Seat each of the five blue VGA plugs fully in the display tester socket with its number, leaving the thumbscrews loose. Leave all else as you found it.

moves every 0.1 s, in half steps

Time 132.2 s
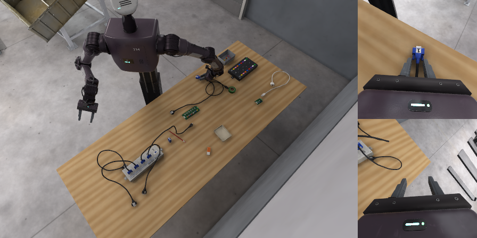C562 R351794400465577446409459500058e330778506 L545878555435572524534500594030e547762508

hold
L498498502500500500470
hold
hold
L498500500
hold
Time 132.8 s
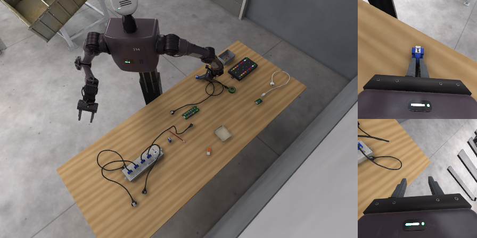C562 R351794400465577446409459500058e330778506 L545878555435572524534500594008e547762508

hold
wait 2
L500490502
L500478502500500496500
L502456500504502490500
L504438498506504484500
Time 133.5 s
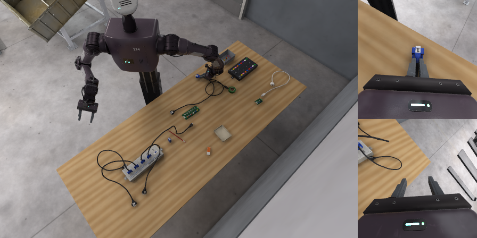C562 R351794401465576446409459501058e330778506 L545873555437574525535497594008e553754505

L512422494509506474500
L518414490511506468500
L522404486511506462500
L528398487511508456500
L536392485509510454500
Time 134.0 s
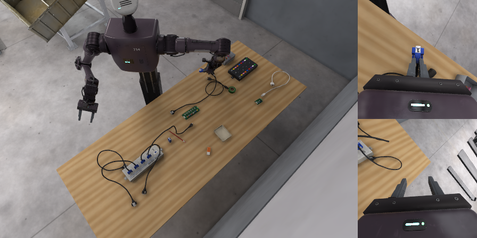C562 R351794400465576446409458500058e330778506 L552849552467587537537476590008e564724486

L540390481505512454500
L540392477501516454500e481414428
L539394473495518454500e477420446
L535402463489522458500e475436453
L529412453485526462500e475454457
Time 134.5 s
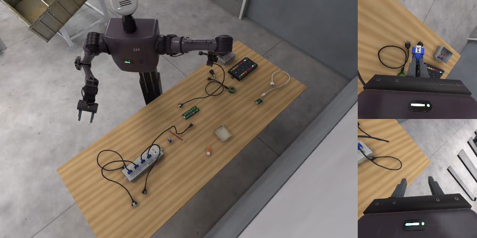C562 R351794400465576446409459500058e330778506 L563819544513592537537461584008e558701466

L521428436479530468500
L514444424475534473500
R504502500 L508462410472540479500
R510506498 L500482400470544487500
R522514494 L492498390472544497500
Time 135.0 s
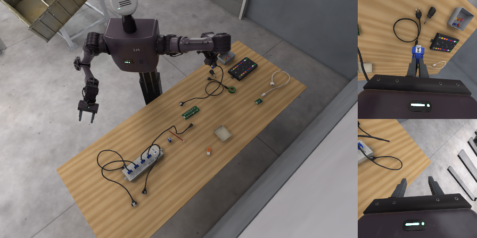C562 R352794400465577446409459500058e329777505 L567805524541591509553468579007e555695462

R536524489500498500500 L484512384474546505500
R546534483502494502500 L476520380476548512500e498496496
R556540481502490504500 L468524383480548516500
R560540485502484508500 L462524389480548518500
R560538493504476510500 L454524397480546518500
